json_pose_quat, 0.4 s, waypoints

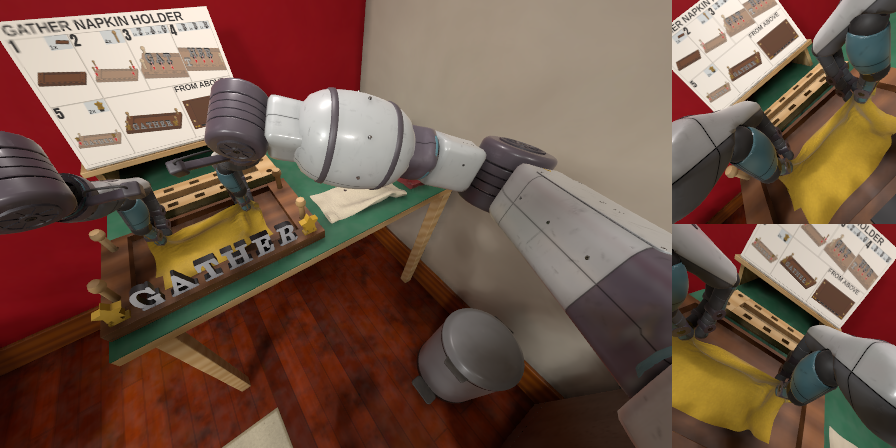R 708 98 77, -1 0 -100, 93 36 -1, 0, tips 21 46 154, 30 64 155, 6 61 155. L 650 264 73, 0 -1 -100, -99 -10 0, 0, tips 21 -45 154, 31 -62 155, 5 -62 154. Base. Camera 257 -18 457, 65 -15 -75, -23 -97 0
{"right": {"position": [0.708, 0.098, 0.077], "rotation": [0.002, -0.567, -0.824, 0.005], "gripper": 0.000, "thumb": [0.021, 0.046, 0.154], "index": [0.030, 0.064, 0.155], "middle": [0.006, 0.061, 0.155]}, "left": {"position": [0.650, 0.264, 0.073], "rotation": [0.002, 0.742, -0.670, 0.003], "gripper": 0.000, "thumb": [0.021, -0.045, 0.154], "index": [0.031, -0.062, 0.155], "middle": [0.005, -0.062, 0.154]}, "base": [0.000, 0.000, 0.000]}

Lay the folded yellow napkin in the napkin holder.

{"right": {"position": [0.729, 0.105, 0.058], "rotation": [0.002, -0.563, -0.826, 0.004], "thumb": [0.023, 0.061, 0.149], "index": [0.029, 0.054, 0.151], "middle": [0.006, 0.057, 0.153]}, "left": {"position": [0.672, 0.271, 0.055], "rotation": [0.001, 0.759, -0.652, 0.004], "thumb": [0.022, -0.059, 0.149], "index": [0.029, -0.054, 0.152], "middle": [0.006, -0.059, 0.153]}}
